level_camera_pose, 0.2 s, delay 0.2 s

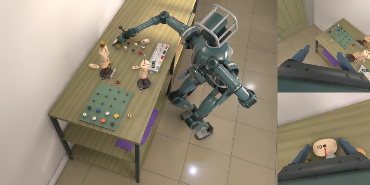R -204 1562 1835, -68 68 27, 37 0 93, 95. L 260 1187 1012, -70 68 -20, -27 0 96, 91. Base. Camera 1585, 0 78 62, 100 0 0
R449890709432568527537500593095 L565797503430568480473500596091 B500500500

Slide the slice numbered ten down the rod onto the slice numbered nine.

R449892709
